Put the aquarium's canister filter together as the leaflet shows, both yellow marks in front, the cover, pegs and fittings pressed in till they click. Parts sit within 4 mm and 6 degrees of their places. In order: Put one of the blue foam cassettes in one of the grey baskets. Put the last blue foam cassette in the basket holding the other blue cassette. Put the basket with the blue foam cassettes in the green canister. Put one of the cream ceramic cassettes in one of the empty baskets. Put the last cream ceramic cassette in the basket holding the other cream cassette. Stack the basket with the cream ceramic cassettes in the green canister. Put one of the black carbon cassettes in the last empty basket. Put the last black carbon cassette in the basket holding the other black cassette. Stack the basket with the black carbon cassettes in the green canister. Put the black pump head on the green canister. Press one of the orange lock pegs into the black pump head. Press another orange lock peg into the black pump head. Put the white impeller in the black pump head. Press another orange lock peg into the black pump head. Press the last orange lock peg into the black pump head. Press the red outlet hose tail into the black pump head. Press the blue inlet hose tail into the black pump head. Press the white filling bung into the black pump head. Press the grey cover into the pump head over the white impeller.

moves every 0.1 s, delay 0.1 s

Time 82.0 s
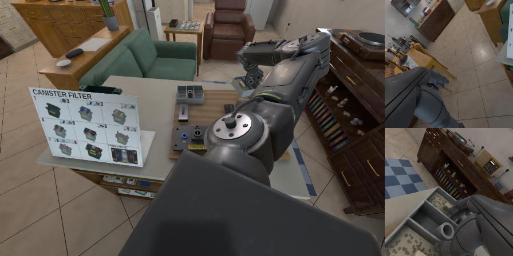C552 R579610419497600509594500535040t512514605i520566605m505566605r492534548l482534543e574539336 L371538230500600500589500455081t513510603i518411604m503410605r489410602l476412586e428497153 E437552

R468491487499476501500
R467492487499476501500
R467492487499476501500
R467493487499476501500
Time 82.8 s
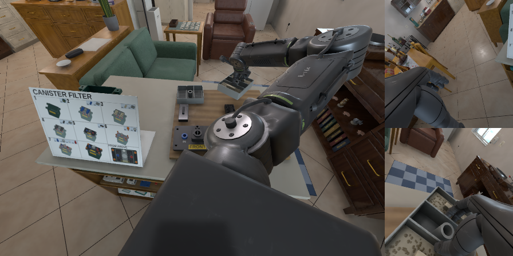C552 R556605412493600504560501580040t512514605i520566605m505566605r491535548l482534543e580534328 L371538231500600500589500455081t513510603i518411604m503410605r489410602l476412586e428497153 E437552

R467492487499476501500
R467493487499477501500
R467492487500477500500
R467492487500476500500
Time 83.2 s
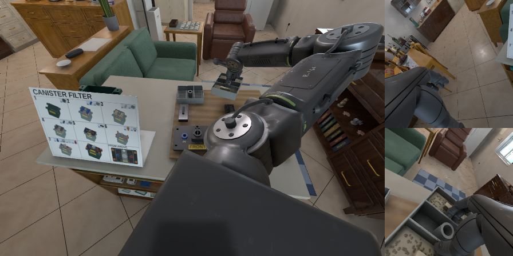C552 R545603408492600501536502593040t512514605i520566605m505566605r491535548l482534543e581532327 L371538231500600500589500455081t513510603i518411604m503410605r489410602l476412586e428497153 E437552

R467492487500476500500
R467492487499476500500
R467492487499476500500
R467492487499476500500
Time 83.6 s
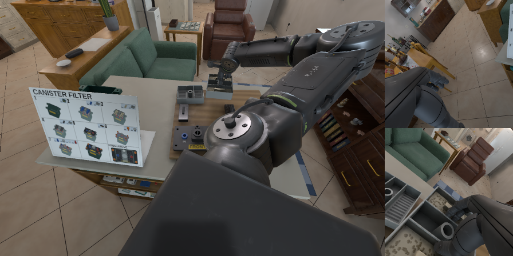C552 R533601404493600498509502600040t512514605i520566605m505566605r491535548l482534543e581531326 L371538231500600500589500455081t513510603i518411604m503410605r489410602l476412586e428497153 E437552

R467492487500476500500e498502503
R467492487500476500500e498504504
R467492487500477500500
R467491488500477500500
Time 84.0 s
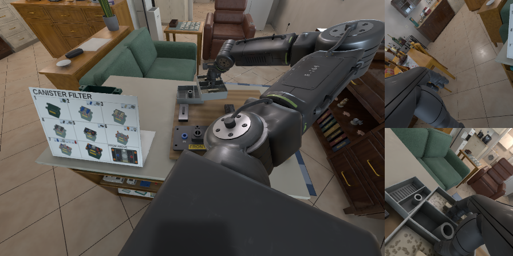C552 R522599400495600496480503598040t512514605i520566605m505566605r491535548l482534543e580532328 L371538231500600500589500455081t513510603i518411604m503410605r489410602l476412586e429497153 E437552

R467492487500477500500
R467492487500476500500
R467492487500476500500
R467492487500476500500
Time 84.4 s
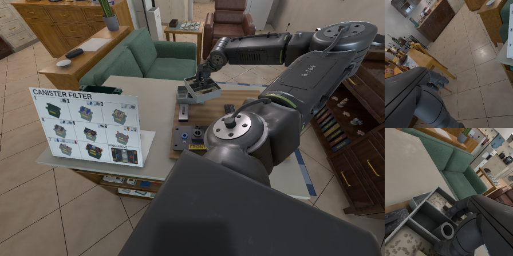C552 R511597396496600495454503589040t512514605i520566605m505566605r491535548l482534543e578533331 L371538231500600500589500455081t513510603i518411604m503410605r489410602l476412586e429497153 E437552

R467491487500476500500
R467491487500476500500
R467491487500477500500
R468492487500477499500
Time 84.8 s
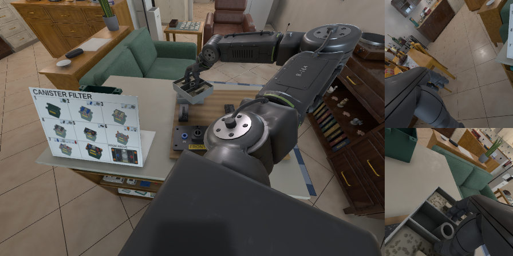C552 R499595392499600494431503572040t512514605i520566605m505566605r491535548l482534543e575536335 L371538231500600500589500455081t513510603i518411604m503410605r489410602l476412586e429497153 E437552

R467492487500477500500
R467492487500476500500
R467491487500476500500
R468492487500476500500
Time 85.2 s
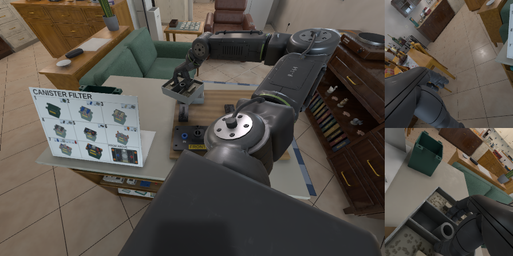C552 R488593388501600494414504550040t512514605i520566605m505566605r491535548l482534543e569540340 L371538231500600500589500455081t513510603i518411604m503410605r489410602l476412586e429497153 E437552

R468492487501477500500
R467492487501477500500
R467492487501477500500
R468492487501477500500
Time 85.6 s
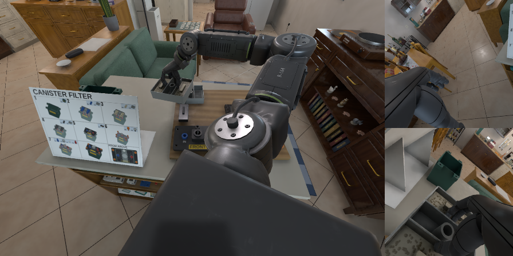C552 R477591385503600495403504525040t512514605i520566605m505566605r491535548l482534543e561544346 L371538231500600500589500455081t513510603i518411604m503410605r489410602l476412586e429497153 E437552

R471492488500479500500
R476493489500482500500
R482494491500487500500
R489495494501492500500
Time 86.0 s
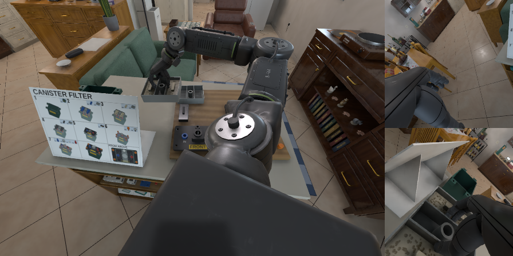C552 R467590381505600496400505501040t512514605i520566605m505566605r491535548l482534543e554547351 L371538230500600500589500455081t513510603i518411604m503410605r489410602l476412586e429497153 E437552

hold
hold
hold
hold
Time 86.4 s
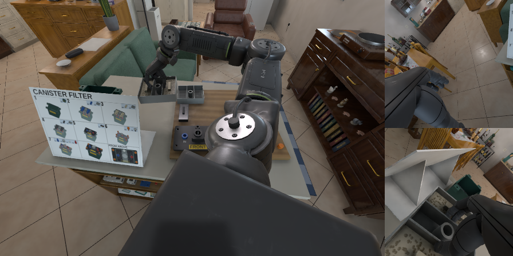C552 R465589380505600497400505496040t512514605i520566605m505566605r491535548l482534543e552548351 L371538230500600500589500455081t513510603i518411604m503410605r489410602l476412586e429497153 E437552

B504502499
B511505497
B520509494
B528513492
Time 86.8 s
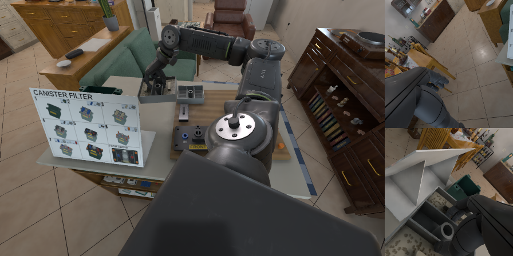C552 R464589380505600497400505496040t512514605i520566605m505566605r491535548l482534543e549548352 L371538230500600500589500455081t513510603i518411604m503410605r489410602l476412586e425497154 E437552

B535517491
B541520489
B546522487
B551524485
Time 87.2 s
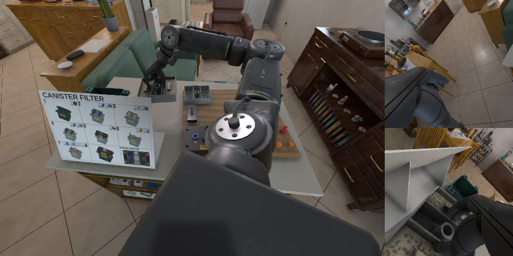C552 R465589380505600497400505496040t512514605i520566605m505566605r491535548l482534543e549548351 L371538230500600500589500455081t513510603i518411604m503410605r489410602l476412586e425497154 E437552

B555526484
B557527484
B559527484
B559527484
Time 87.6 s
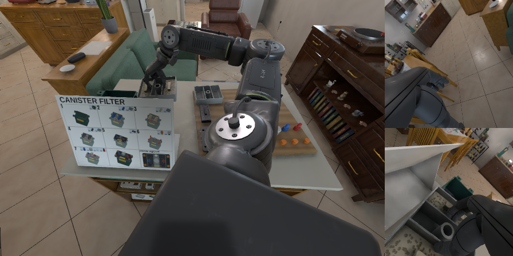C552 R465589380505600497400505496040t512514605i520566605m505566605r491535548l482534543e549548351 L371538231500600500589500455081t513510603i518411604m503410605r489410602l476412586e425497154 E437552

B558527484
B555526484
B552525485
B547523487
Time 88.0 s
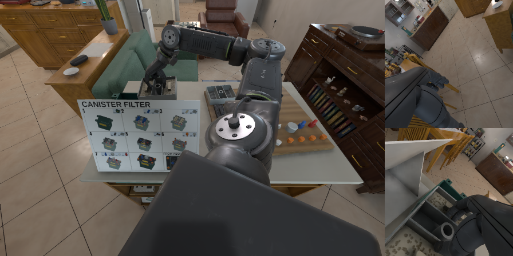C552 R465589380505600497400505496040t512514605i520566605m505566605r491535548l482534543e550548351 L372538230500600500589500455081t513510603i518411604m503410605r489410602l476412586e426497153 E437552

B542520489
B536517490
B529513492
B521510494
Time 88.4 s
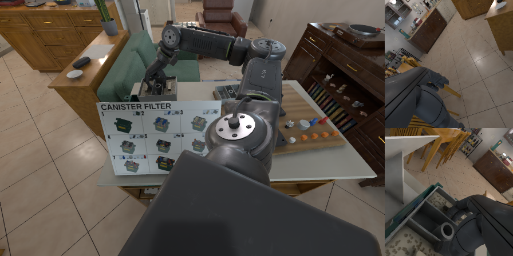C552 R466589380505600497400505496040t512514605i520566605m505566605r491535548l482534543e552548351 L372538230500600500589500454081t513510603i518411604m503410605r489410602l476412586e429497153 E437552

B513506496
B506503498
hold
hold
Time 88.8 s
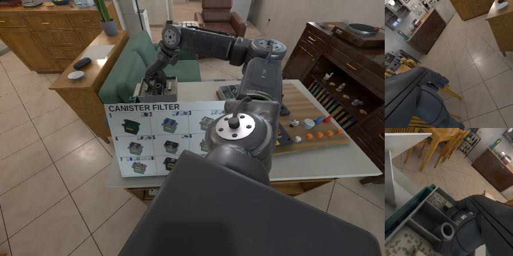C552 R466589380505600497400505496040t512514605i520566605m505566605r491535548l482534543e553548351 L372538230500600500589500454081t513510603i518411604m503410605r489410602l476412586e430497153 E437552

hold
hold
hold
hold
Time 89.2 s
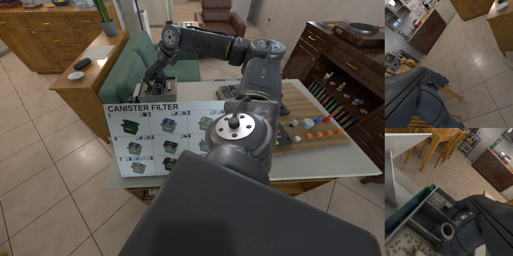C552 R465589380505600497400505496040t512514605i520566605m505566605r491535548l482534543e552548351 L371538231500600500589500455081t513510603i518411604m503410605r489410602l476412586e429497153 E437552

hold
hold
R495502494
R487507490501500500500
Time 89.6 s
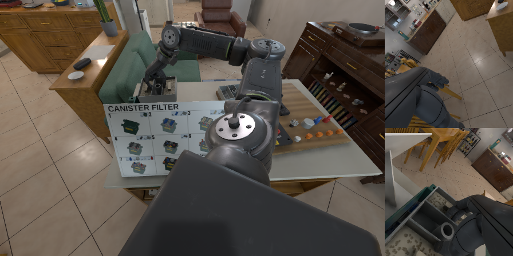C552 R465589380505600497400505496040t512514605i520566605m505566605r491535548l482534543e552548351 L371538230500600500589500455081t513510603i518411604m503410605r489410602l476412586e429497153 E437552

R480512486
R477514484502500500500
R479513485502500500500
R484511487
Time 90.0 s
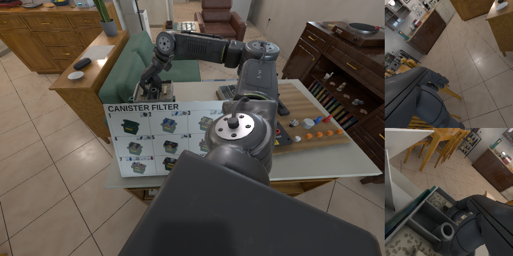C552 R459594376505600498400505496040t512514605i520566605m505566605r491535548l482534543e548550353 L371538230500600500589500455081t513510603i518411604m503410605r489410602l476412586e429497153 E437552

R490509491
R496507495
R499506497
R500505497
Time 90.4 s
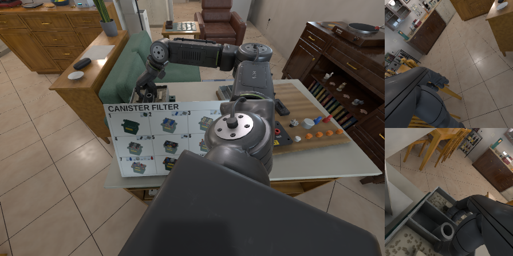C552 R455598374505600499400505496040t512514605i520566605m505566605r491535548l482534543e546551354 L371538230500600500589500455081t513510603i518411604m503410605r489410602l476412586e429497153 E437552

R499503496t503540483i497478495m500479493r500501499l500501500
R497500495
R496499494
R497498494
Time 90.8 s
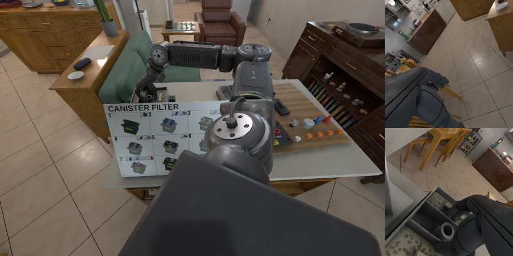C552 R454600373505600499400505496040t511514604i519566605m506566605r491535547l482535543e546552354 L371538230500600500589500455081t513510603i518411604m503410605r489410602l476412586e429497153 E437552

R499500496499500501500
R501501498497500503500
R502503500495500504500
R502505501494500504500
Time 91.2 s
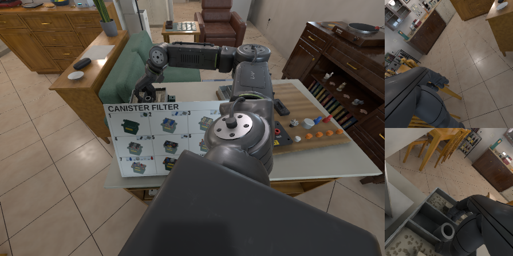C552 R454600373503600497400503496040t511514604i519566605m506566605r491535547l482535543e546552354 L371538230500600500589500455081t513510603i518411604m503410605r489410602l476412586e429497153 E437552

R502508501
R502512501
R502519500
R502526499
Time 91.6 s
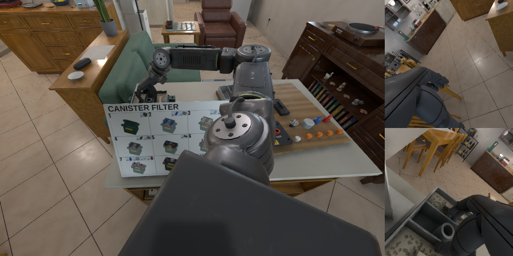C552 R454604373501600492400500496040t511514604i519566605m506566605r491535547l482535543e546553354 L371538230500600500589500455081t513510603i518411604m503410605r489410602l476412586e429497153 E437552

R502534499
R501539499
R501535499
R501527499
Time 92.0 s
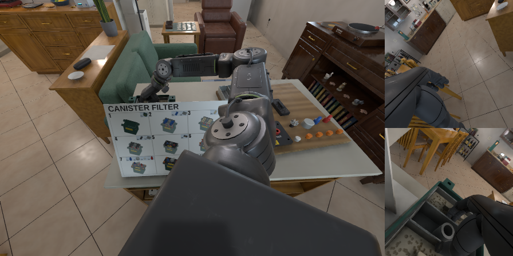C552 R454617374501600492400500496040t511514604i519566605m506566605r491535547l482535543e544555354 L371538230500600500589500455081t513510603i518411604m503410605r489410602l476412586e429497153 E437552

R501515499
hold
Rt505540484i499479495r500501500
hold
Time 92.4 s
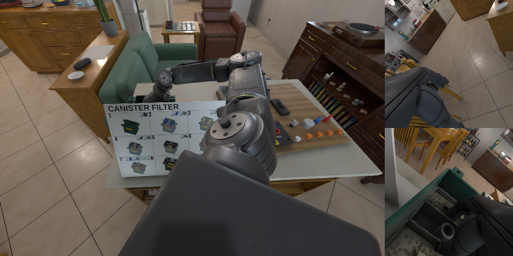C552 R454622374501600492400500496040t511514604i519566605m506566605r491536547l482535543e543557354 L371538230500600500589500455081t513510603i518411604m503410605r489410602l476412586e429497153 E437552

hold
R501498498t502522495i499489499m499489498
R501496498t499500500i499500500m499500500r500499500
R501490498t500499500i499501500m500501500
R501481499t500499500i499502500m500501500
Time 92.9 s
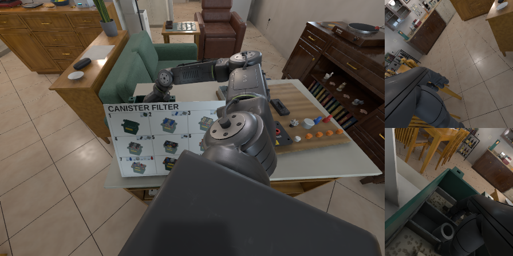C552 R454622373501600492400500496044t511512605i520568606m505568606r492535547l482535543e544556354 L371538230500600500589500455081t513510603i518411604m503410605r489410602l476412586e429497153 E437552

R501466499t500499500i500502500m500502500
R501454499500501500500t500498500i500503500m500502500
R505449499500506500500t501493500i500505500m500505500r500499503l500499501
R511451501500512500500t501495500i500503500m500503500l501498503
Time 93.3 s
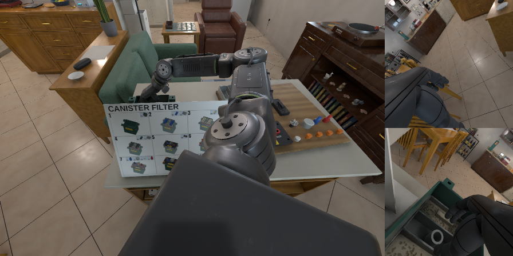C552 R455608374500600493400500498049t511510605i519571606m506571605r492535548l482535543e546553354 L371538231500600500589500455081t513510603i518411604m503410605r489410602l476412586e429497153 E437552

R524464502499518500500t501498500i501500500m500501500r500499506l501498505
R536479504499521500500m500499500l500500503
R545491505499523500500i500498500l500500503
R548498506500523500500m500499500r500500502e540479477
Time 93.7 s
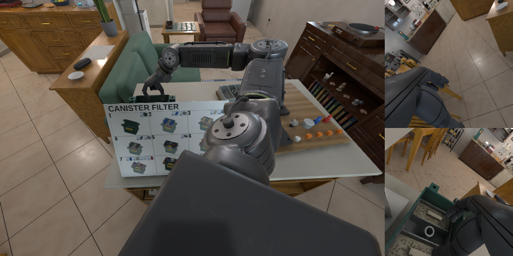C552 R465599375499600492402500521052t512507605i520571606m506572606r492534553l482534548e557545349 L371538231500600500589500455081t513510603i518411604m503410605r489410602l476412586e429497153 E437552

R549502506500524500500r500500502
R549504506500524500500l500500501
R549505506499524500500
R549505506500523500500
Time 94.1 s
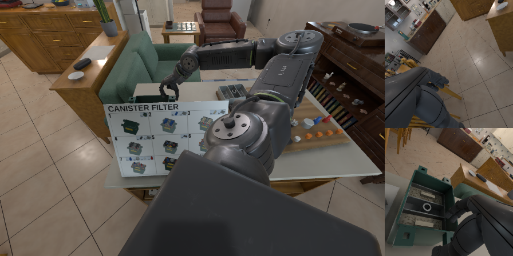C552 R481601378496600493412500548051t512507605i520571606m506571606r492534555l482533549e569538340 L371538231500600500589500455081t513510603i518411604m503410605r489410602l476412586e429497153 E437552

R549505506500524500500
R549505505500524500500
R549505505500524500500
R548505506500523500500
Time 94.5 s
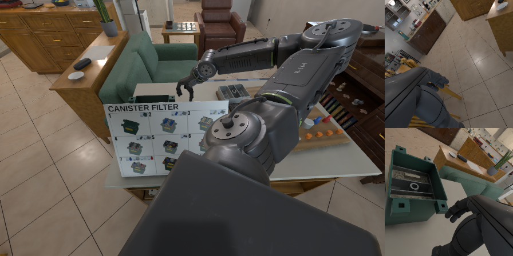C552 R498603380494600494429500571051t512507605i520571606m506571606r492534555l482533549e577531331 L371538231500600500589500455081t513510603i518411604m503410605r489410602l476412586e429497153 E437552

R549505506500524500500
R549505506500524500500
R549505506500524500500e516499476
R549505506500524500500e515501477
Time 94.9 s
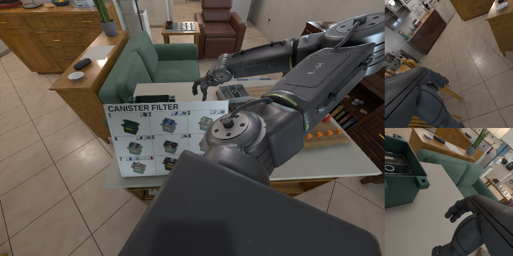C552 R514605383492600496452499588051t512507605i520571606m506571606r492534555l482533549e583528323 L371538231500600500589500455081t513510603i518411604m503410605r489410602l476412586e428497154 E437552

R549505505500524500500e515503477
R549505505500524500500e513504479
R549505506500524500500e512504480
R549505506500524499500e511506482
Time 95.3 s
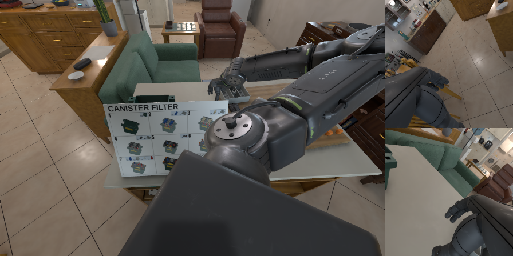C552 R531607385490600498478500598051t512507605i520571606m506571606r492534555l482533549e588529315 L371538231500600500589500455081t513510603i518411604m503410605r489410602l476412586e428497154 E437552

R549505506500524499500e510506483
R549505506500524500500e509506484
R549506506500524500500e508508486
R548505506500524500500
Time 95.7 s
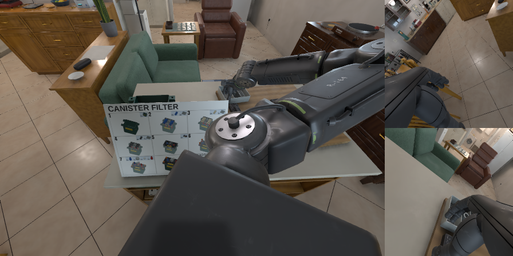C552 R547609388490599501507500600051t512507605i520571606m506571606r492534555l482533549e591532309 L371538231500600500589500455081t513510603i518411604m503410605r489410602l476412586e428497154 E437552

R549505505500524499500
R548505506500523499500
R549505506500524500500
R548505506500524500500
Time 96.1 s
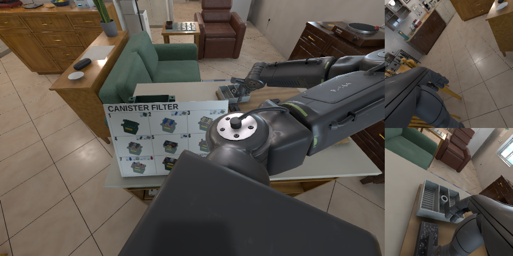C552 R564611390491600503534500594051t512507605i520571606m506571606r492534555l482533549e592534306 L371538231500600500589500455081t513510603i518411604m503410605r489410602l476412586e428497154 E437552

R548505506500524500500
R548505506500524499500
R548505506500524499500
R548505506501524499500
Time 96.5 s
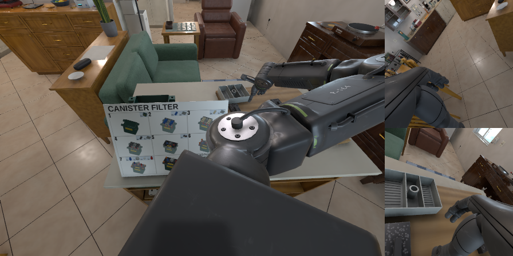C552 R580613392491599505559501581051t512507605i520571606m506571606r492534555l482533549e593536307 L371538231500600500589500455081t513510603i518411604m503410605r489410602l476412586e428497154 E437552

R548505506501524499500
R548505506501524500500
R548505506500524500500
R548505506500524500500e497513512
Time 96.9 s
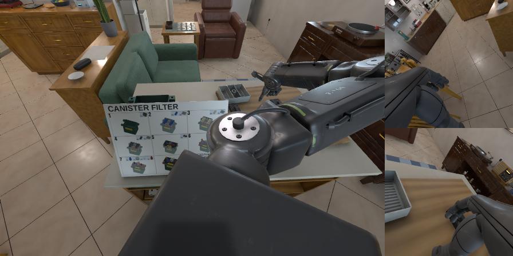C552 R597615395493599508580501561051t512507605i520571606m506571606r492534555l482533549e592538309 L371538231500600500589500455081t513510603i518411604m503410605r489410602l476412586e428497154 E437552

R548505506500524499500
R547505506500524499500
R545505506501523499500
R542504506501521499500
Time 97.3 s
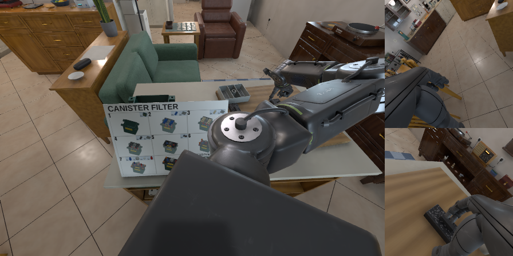C552 R613617397495599509593501536051t512507605i520570606m506571606r492534555l482533549e590543314 L371538231500600500589500455081t513510603i518411604m503410605r489410602l476412586e428497154 E437552

R535503505501518499500
R527502504500514499500
R517501502
R507500501500504499500
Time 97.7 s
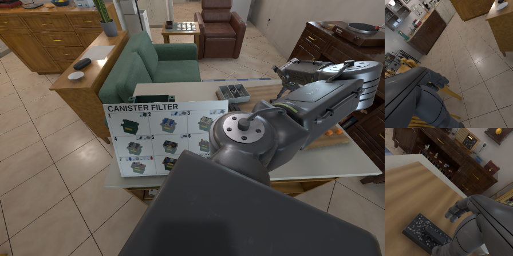C552 R624618398497599510598501519051t512507605i520570606m506571606r492534555l482533549e588547320 L371538231500600500589500455081t513510603i518411604m503410605r489410602l476412586e428497153 E437552

hold
hold
hold
R501508499t500502500i500498500m500497500l500499501
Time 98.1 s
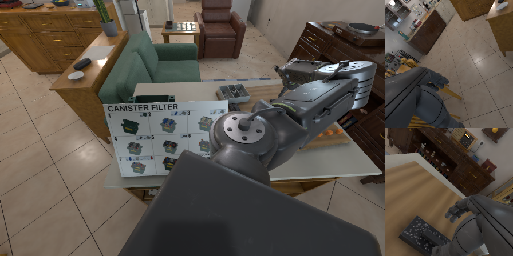C552 R624618399498599510598500518051t512507605i520570606m506571606r492534555l482533549e587547320 L371538231500600500589500455081t513510603i518411604m503410605r489410602l476412586e428497154 E437552

R501517498t500508500i500492500m500491500
R501524498t500512500i500489500m500488500
R500526499t500511500i500488500m500488500
R500523499t500509500i500494500m500494500
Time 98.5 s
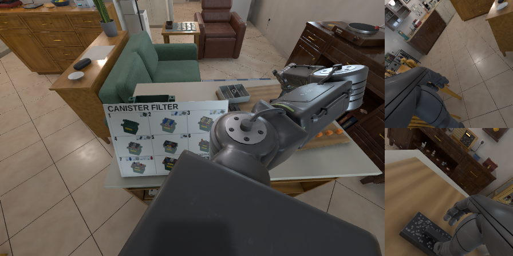C552 R625626398498599510598500518030t512517605i520560606m506560606r492534555l482532550e586551322 L371538231500600500589500455081t513510603i518411604m503410605r489410602l476412586e428497154 E437552

R500518499t500504500i500496500m500496500
Rt500501500
Rt501507498i500494498m500495498r500500499l501500499
Rt500502500i500499500m500500499r500500501l501500500
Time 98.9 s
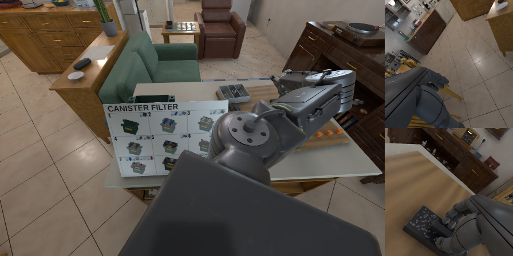C552 R625630398498599510598500518020t512522604i520555605m506555605r492534555l482532550e586554323 L371538231500600500589500455081t513510603i518411604m503410605r489410602l476412586e428497153 E437552

R500500499m500501500r500500501
Rr500500501
Rt500499500
Rt500505500i500494500m500495500r500500499
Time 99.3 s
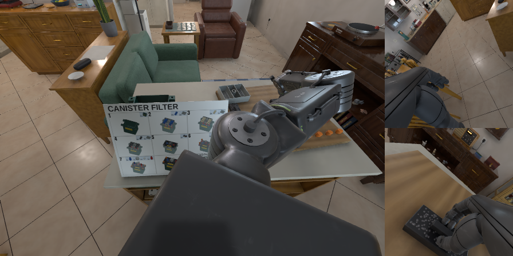C552 R625631398498599510598500518020t512523605i520555606m506556605r492534556l482532550e585554323 L371538231500600500589500455081t513510603i518411604m503410605r489410602l476412586e428497154 E437552

Rt500506500
Ri500493500m500495500
Rt500505500i500493500m500495500
Rt500501500i500498499m500495500
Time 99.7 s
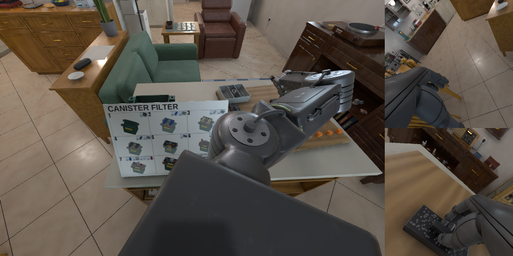C552 R625630398498599510598500518010t513528605i520550606m506550605r492534555l482532550e585554323 L371538231500600500589500455081t513510603i518411604m503410605r489410602l476412586e428497154 E437552

Rt500502499i500498499m500499500
Rt501510497i499494498m499498498l500501499
Rt502517494i498491497m499495497r500500498l500500498
Rt502521492i498489496m499492496
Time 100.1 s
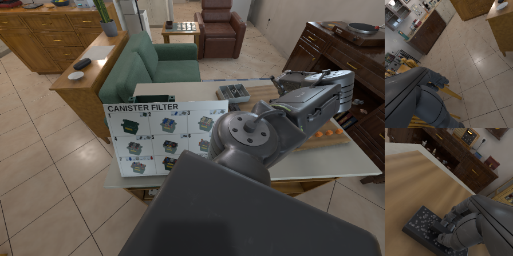C552 R625631398498599510598500518008t513528605i520548606m505549605r492534555l482533549e585554323 L371538231500600500589500455081t513510603i518411604m503410605r489410602l476412586e428497154 E437552

Ri498489496r500500497l501500498
R500495499t502519493l501500498
R500488499r500500498
R498478499t503519493r500500498l500500498
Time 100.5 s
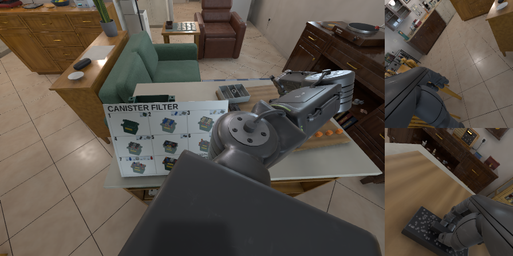C552 R625629398498599510598500518007t512529605i521548606m505549605r492534552l483533547e586553323 L371538231500600500589500455081t513510603i518411604m503410605r489410602l476412586e428497153 E437552

R496468501501500501500
R486464507501500502500r500500498l500500498
R472467516502500503500
R459475525502500504500r500500498l500501498
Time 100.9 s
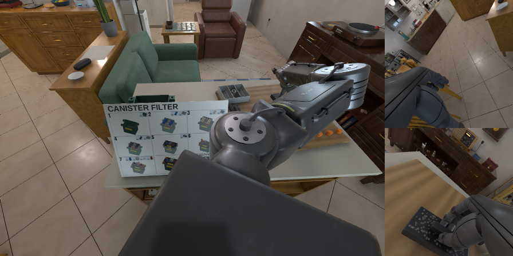C552 R620619401496599511598502517007t512529605i521548606m505549605r492533550l482533545e586547322 L371538231500600500589500455081t513510603i518411604m503410605r489410602l476412586e428497154 E437552

R451482530502500504500
R448486531502500504500
R447489531502500504500i497489496r500501499l500501499
R447491531502500504500
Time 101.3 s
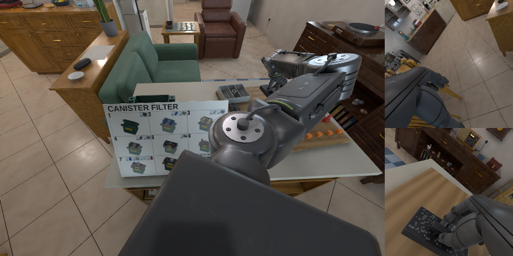C552 R603613412492599513598506517007t512529605i521548606m505549605r492534548l482534543e582546328 L371538231500600500589500455081t513510603i518411604m503410605r489410602l476412586e428497153 E437552

R447493532502500504500
R449497531502500504500
R452503529502500504500t504519493r499501499l500501500
R460509523502499503500
